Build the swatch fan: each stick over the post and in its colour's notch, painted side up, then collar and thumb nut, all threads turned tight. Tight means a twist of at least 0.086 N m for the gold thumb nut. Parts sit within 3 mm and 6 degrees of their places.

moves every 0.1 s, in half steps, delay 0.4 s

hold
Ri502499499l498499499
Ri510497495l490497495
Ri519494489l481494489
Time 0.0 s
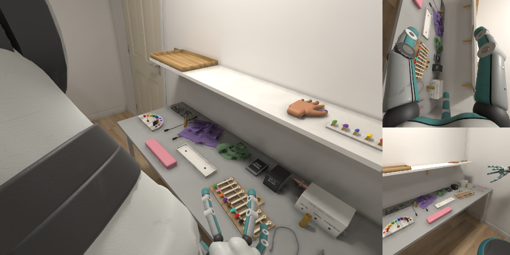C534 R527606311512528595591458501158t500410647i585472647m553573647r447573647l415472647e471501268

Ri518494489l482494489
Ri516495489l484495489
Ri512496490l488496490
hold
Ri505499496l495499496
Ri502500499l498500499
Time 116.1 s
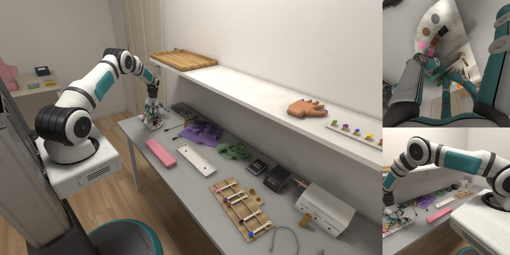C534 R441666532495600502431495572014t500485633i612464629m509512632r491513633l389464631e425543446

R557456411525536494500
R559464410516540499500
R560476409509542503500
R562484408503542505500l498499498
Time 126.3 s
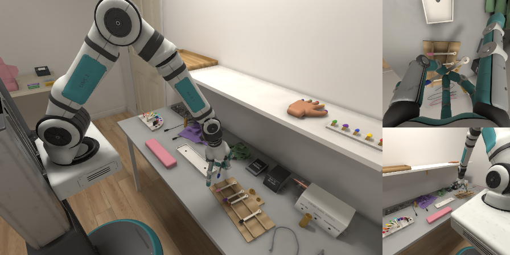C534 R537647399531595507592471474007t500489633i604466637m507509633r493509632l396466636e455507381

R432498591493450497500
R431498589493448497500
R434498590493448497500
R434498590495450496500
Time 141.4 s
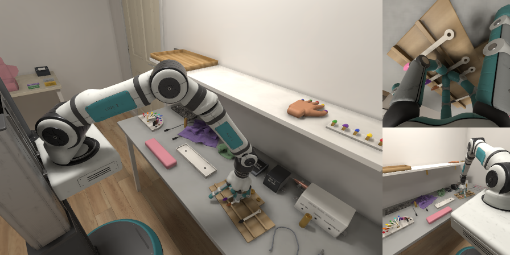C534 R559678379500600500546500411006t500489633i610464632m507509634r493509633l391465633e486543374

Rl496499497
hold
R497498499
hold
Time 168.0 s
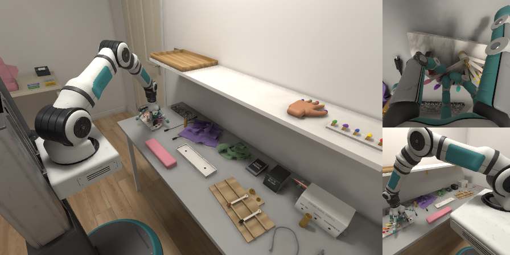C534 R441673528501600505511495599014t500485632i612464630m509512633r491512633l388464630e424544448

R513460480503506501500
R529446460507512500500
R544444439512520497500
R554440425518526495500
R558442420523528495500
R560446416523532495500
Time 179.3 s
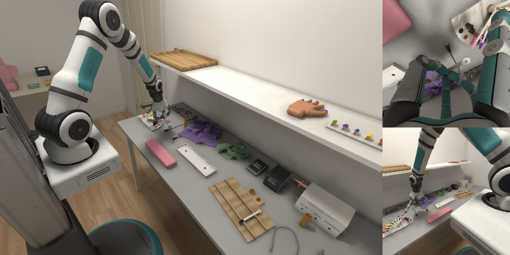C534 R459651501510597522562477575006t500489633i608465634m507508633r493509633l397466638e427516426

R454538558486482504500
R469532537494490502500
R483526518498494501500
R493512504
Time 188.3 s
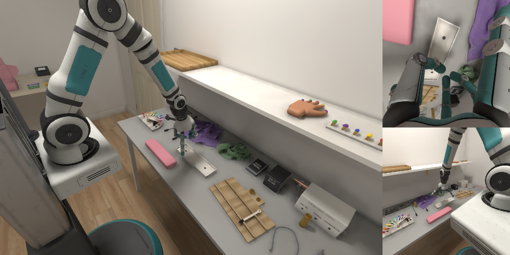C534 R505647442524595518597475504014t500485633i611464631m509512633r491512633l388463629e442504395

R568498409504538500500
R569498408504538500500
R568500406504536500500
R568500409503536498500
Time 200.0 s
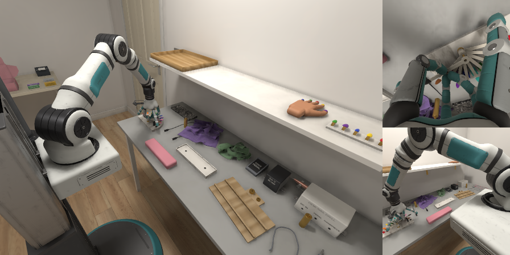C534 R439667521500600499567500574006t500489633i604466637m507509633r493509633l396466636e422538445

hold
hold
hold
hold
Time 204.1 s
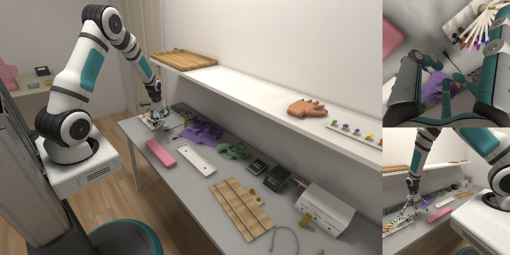C534 R463650497512596526577474558030t500477633i611464631m513519633r487519633l388464630e430511419

R577496417500522500500
R579498416497524499500
R580498418497524499500
R579498419499524498500
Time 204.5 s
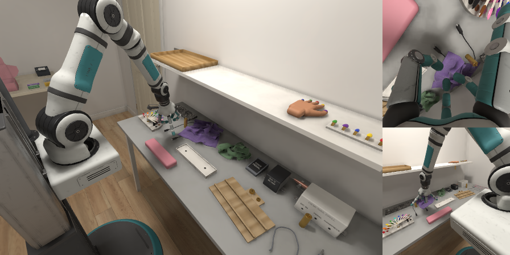C534 R480647480517595526585472545030t500477633i613463629m513519633r487519633l388464630e435507410

R577498417499522498500
R577498417499524498500
R580498418499524498500
R580498418499524498500
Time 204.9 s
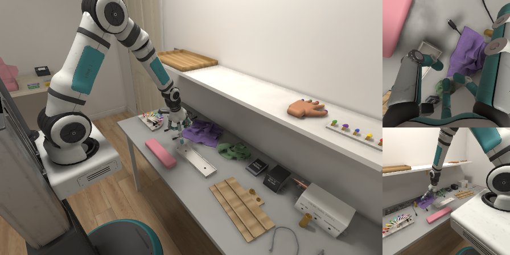C534 R497647462521595523591472530030t500477633i613463629m513519633r487519633l388464630e441506403

R577498417499524498500
R577498417501524497500
R579498419501524497500
R579500419502522499500
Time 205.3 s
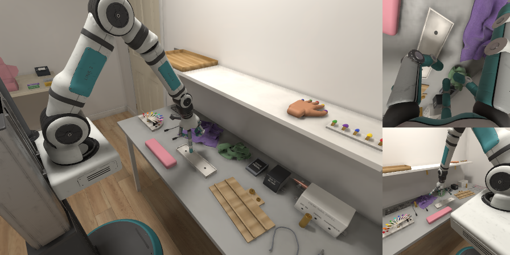C534 R514647445526595518595472514030t500477633i613463629m513519633r487519633l388464630e448507396

R579498419502522499500
R577498417499522498500
R576502418499522498500
R577508420501522497500
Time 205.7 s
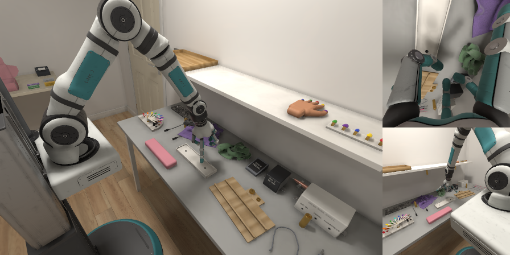C534 R531647427529595514596471497030t500477633i613463629m513519633r487519633l388464630e455510390

R577514420501520497500
R576524423499520506500
R575534424497518514500
R572544427495516522500
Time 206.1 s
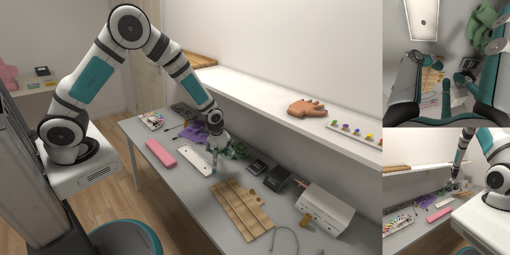C534 R549647410531594510594471481030t500477633i613463629m513519633r487519633l388464630e464514384

R569550430496516527500
R561550439496514527500
R554548447496512524500
R550548451499510520500
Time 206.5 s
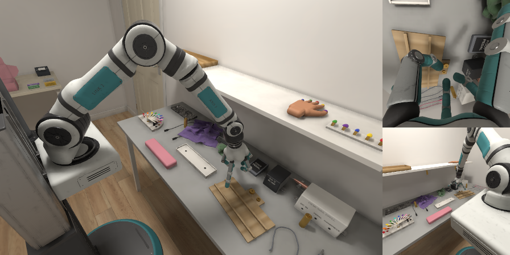C534 R563653395528596505592475470030t500477633i613463629m513519633r487519633l388464630e473523379

R548550453500510514500
R537548462500508507500
R519538481499504503500
R506524494
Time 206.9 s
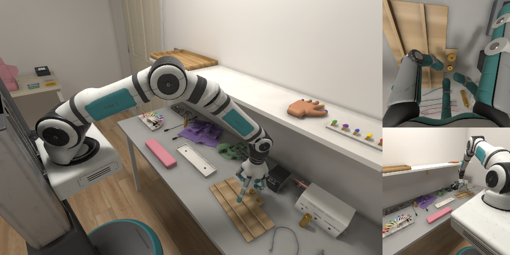C534 R578665380506600500591495460030t500477633i613463629m513519633r487519633l388464630e490551373

hold
R497500499
hold
hold
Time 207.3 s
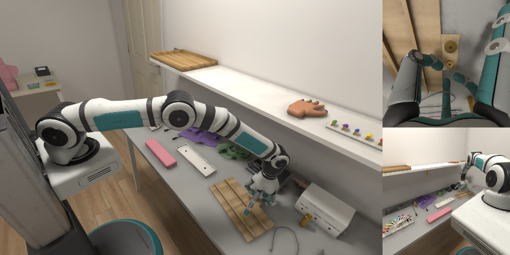C534 R584676374499600500590501455030t500477633i613463629m513519633r487519633l388464630e494567371

hold
hold
R497496502
R495496503
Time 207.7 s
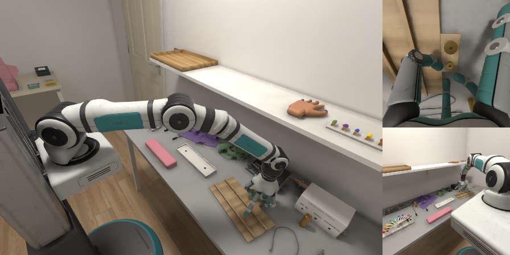C534 R584676373500600500590500455030t500477633i613463629m513519633r487519633l388464630e494567371

hold
hold
R498498501
hold
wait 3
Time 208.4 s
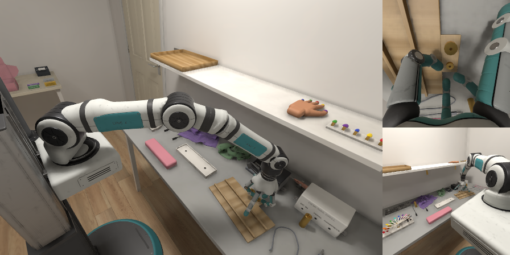C534 R584676374500600500590500455030t500477633i613463629m513519633r487519633l388464630e494566371

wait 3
R502504503
R505510508
R504516507
R502518503
R499518503
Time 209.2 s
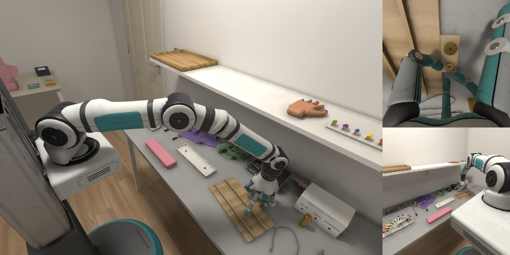C534 R585677374500600500590500455030t500477633i613463629m513519633r487519633l388464630e494567371

R498514501
R498506501
R497500499
R497498499
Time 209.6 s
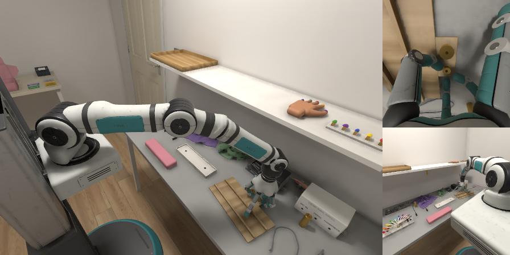C534 R586681375500600500590500455030t500477633i613463629m513519633r487519633l388464630e494573372

hold
Rt500502500m499498500r501498500l499500499
Rt500505500m497496500r503496500
hold
Rt500505500m497496500r503496500
Rt500505500m497496500r503495500
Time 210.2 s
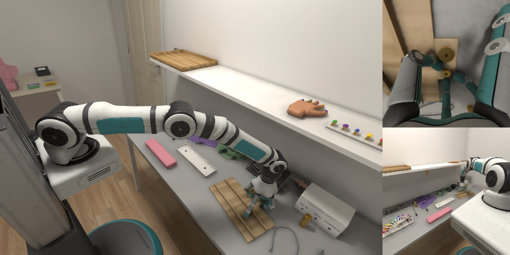C534 R586682375500600500590500455030t500477633i613463629m513519633r487519633l388464630e494574372

Rt500505500m497496500
Rt500505500m497495500r503495500
Rt500501499m500499499r501499499
Rt500503497i498501501m499498497r502497497l499499499
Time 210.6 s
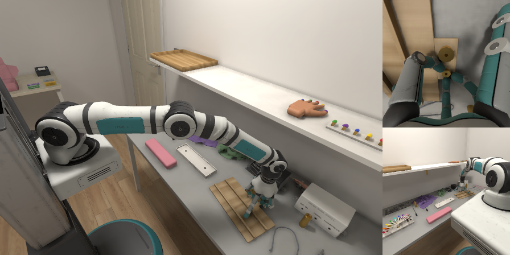C534 R586682375500600500590500455019t500483633i613463629m510515633r490515633l389464631e494574372

Rt500504496i495502505m498498496r502497496l502500502
Rt500504497i494502505r502497497l505501504
R498490501i494502505m497497499r502497498l506502505
R497484499i493502506m498498499l506502505
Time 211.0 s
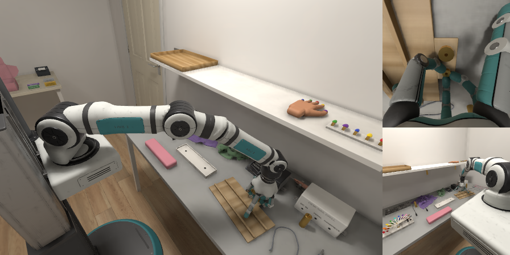C534 R586682375500600500590500455014t500485634i613463629m509512634r491513634l389464631e494574372

R497478499l506502505
R497476499
R498478501i499500500l502501501
R498480501
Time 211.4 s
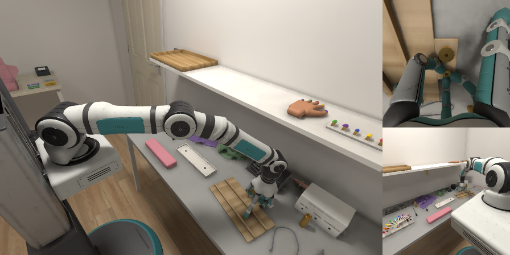C534 R586682375500600500590500455013t500486633i606466635m509512632r491512632l393465634e494573372

hold
R497492499i496501502
Ri495502503m497498498
Ri494502504
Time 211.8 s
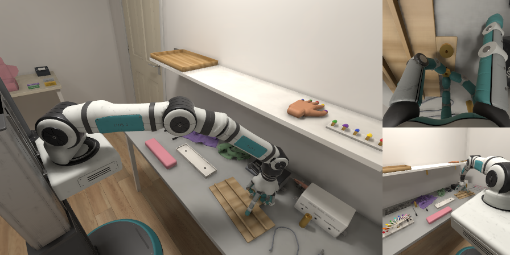C534 R586677375500600500590500455013t500486633i602467639m509512633r491512633l399467639e494569372

R496496500
R492480505
R484462512501498497500
R471448526500494493500
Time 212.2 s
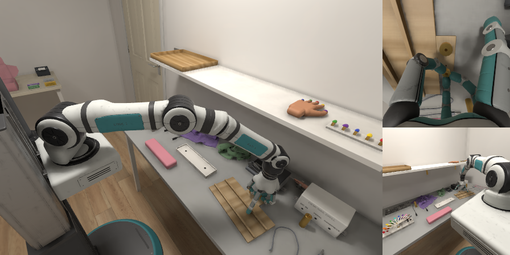C534 R586676375500600500590500455013t500486633i598468641m509512633r491512633l402468642e494569372

R457446540500494488500
R449444547501492483500
R444444550502492477500
R439444553504490473500
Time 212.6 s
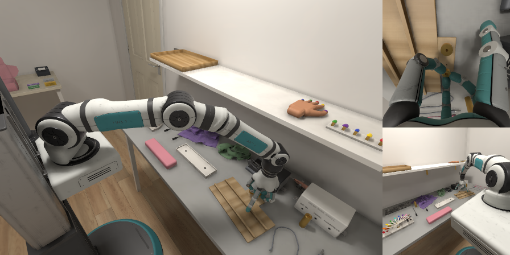C534 R584671377501600500590499456013t500486632i595469643m508512633r491512633l403468642e492558373

R431446559504488473500
R425450565504486476500
R422458571504486481500
R421466572504486488500
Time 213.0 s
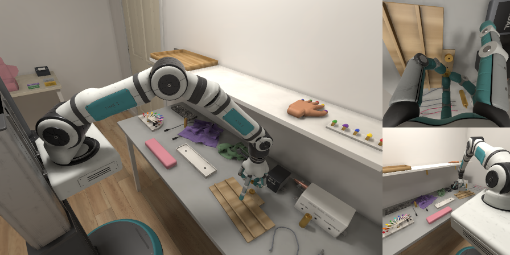C534 R574660388516599502591486462013t500486632i595469643m508512633r491512633l403468642e481533378

R422476574502484496500
R422484574501484502500
R420492575500482504500
R420496575499482503500
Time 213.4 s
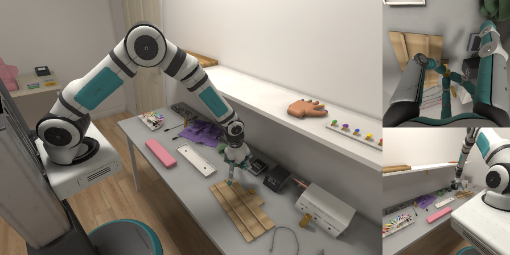C534 R559650402532594507591471470013t500486632i595469643m508512633r491512633l403468642e466517383

R421498577501482502500
R421498577502480503500
R420498575502480503500
R420498575501480502500
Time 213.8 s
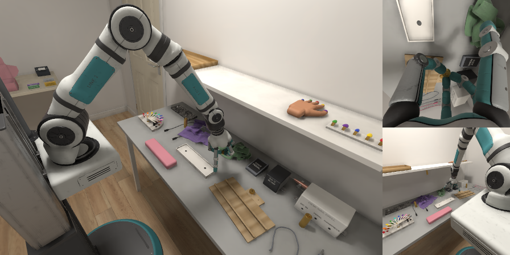C534 R542647419531594511594471482013t500486632i595469643m508512633r491512633l403468642e458511389

R420498575501482502500
R420498575501480502500
R423498576501480502500
R423498576502480503500
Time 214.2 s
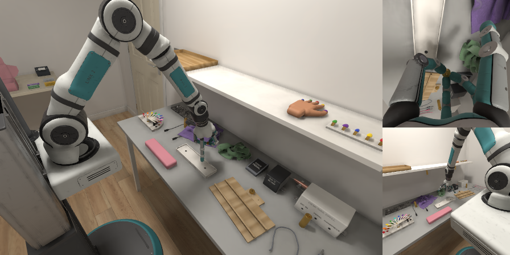C534 R524647436528595516596472496013t500486632i595469643m508512633r491512633l403468642e450508395

R421498577502480503500
R420498575501480502500
R422500574501480502500
R422498574504480502500
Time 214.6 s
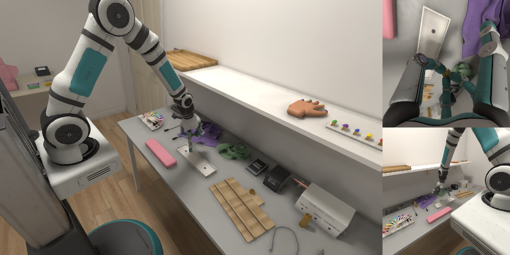C534 R507647453525595520596473509013t500486632i595469643m508512633r491512633l403468642e443506401

R422498574504480502500
R422498574501482502500
R420498575501482502500
R420498575504482502500
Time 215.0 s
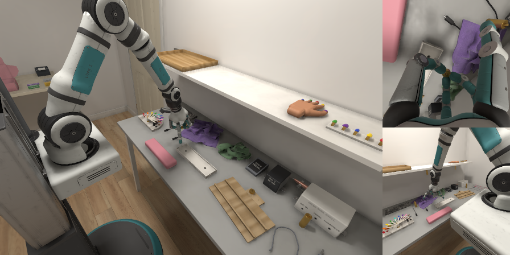C534 R490647470520595524594474523013t500486632i595469643m508512633r491512633l403468642e437507407

R422502574504482502500
R423506573502484503500
R424510575496484505500
R424516575488484508500
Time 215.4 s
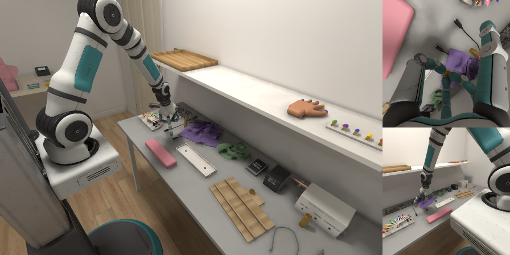C534 R473647487516595527590474536013t500486632i595469643m508512633r491512633l403468642e431508414

R424524575479486509500m498497498r501496498
R426528574475486509500
R428534573473488510500
R430538569475488509500
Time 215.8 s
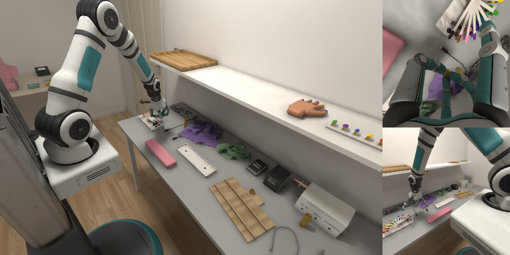C534 R456649503510596527585478547013t500486632i595469643m508512633r491512633l403468642e426514424

R436540560480490506500
R449536550488492503500
R467530531
R483524514500498500500
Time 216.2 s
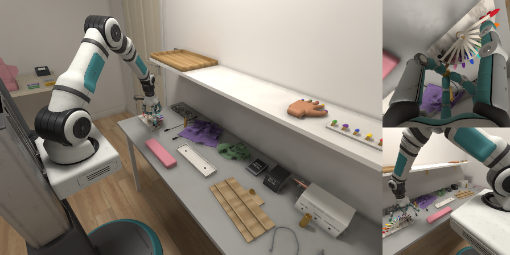C534 R440656519502600508581494558013t500486633i595469643m508512633r491512633l403468642e421530440

R495512503
hold
hold
hold
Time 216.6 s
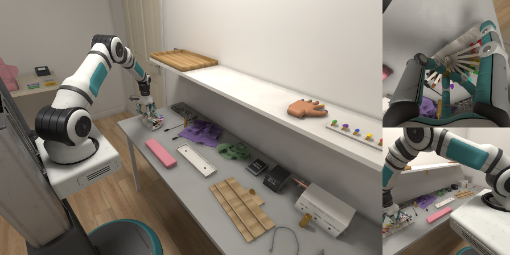C534 R430664529500600500578500562013t500486633i595469643m508512633r491512633l403468642e418541447

Rr503497498
hold
R501496494
R503496493
hold
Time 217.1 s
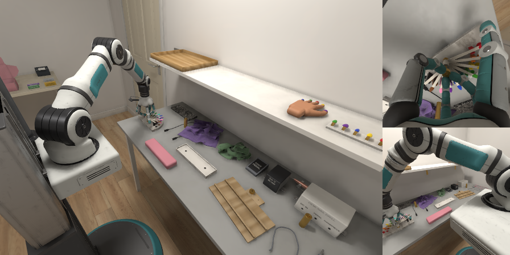C534 R430666529500600500578500562013t500486633i595469643m508512633r491512633l403468642e418542448

R501498497
hold
hold
hold
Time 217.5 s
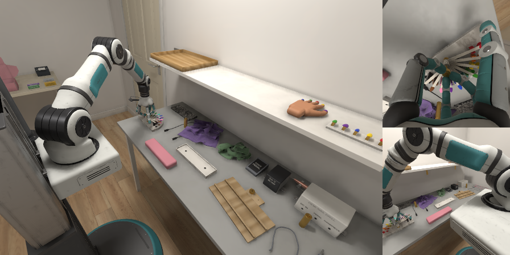C534 R430665529500600500578500562013t500486633i595469643m508512633r491512633l403468642e418541447

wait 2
R501500497
R501504497
R501504497
R499502498
R498500497
R500500496
R501500497
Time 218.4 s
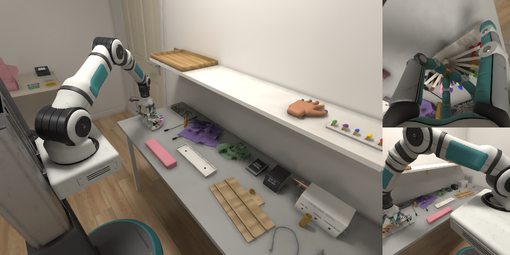C534 R430666529500600500578500562013t500486633i595469643m508512633r491512633l403468642e418542448

R501502497
hold
hold
hold
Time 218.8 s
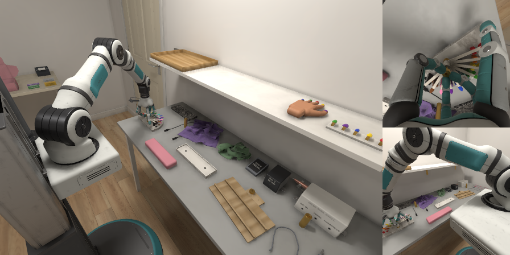C534 R430667529500600500578500562013t500486633i595469643m508512633r491512633l403468642e418542448

hold
Rt500503499r503496497
hold
hold
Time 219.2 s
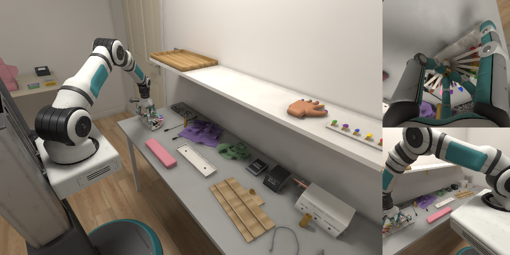C534 R430668529500600500578500562013t500486633i595469643m508512633r491512633l403468642e418543448

R501504497
R501512497
R498516497
R498518497
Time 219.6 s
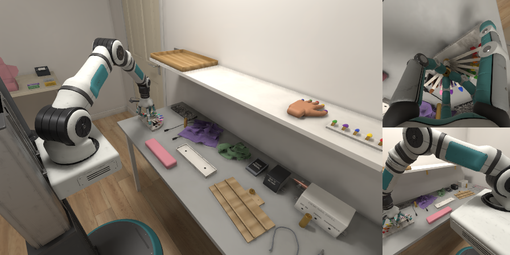C534 R430667529500600500578500562012t500486633i595469643m508511632r492512633l403468642e418543448

hold
R500508496
hold
hold
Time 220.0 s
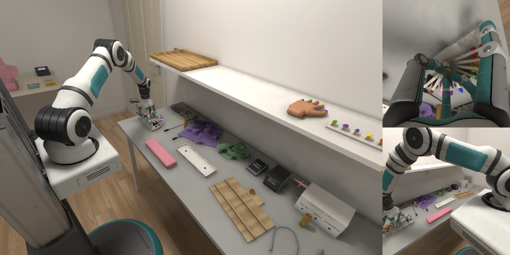C534 R430670529500600500578500562013t500487632i595469643m508512633r491512633l403468642e418544449

Rt500501500m499499499r501498498l498499498
Rt500501500m500499500r500499500l499500500
Rt500499500m500501500r500501500
Rm501501500r499501500
Rt500498501
Rt500498501i501500499m501501500r499501500
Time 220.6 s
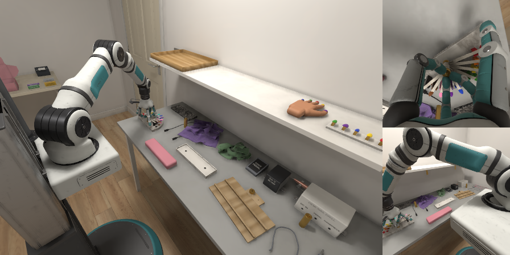C534 R430670529500600500578500562013t500487632i595469643m508512633r491512633l403468642e418544449

Rt500494501i502499499m503504500r497504500l499499499
R501496497t500492501i510497493m504505500l492497494
Rt500494501i513496491m503504500l491497493
Rt500497500i512496491l491497493
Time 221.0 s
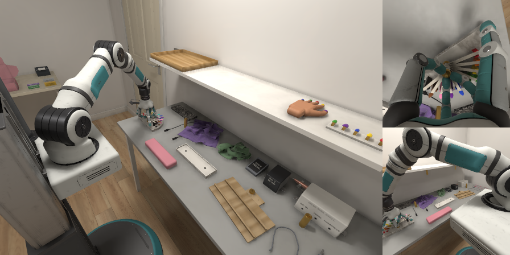C534 R430671529500600500578500562016t500485632i595469643m509513633r490514633l402468641e418545449

Ri510497492l492497493
Rl493498494
Ri504499496
hold
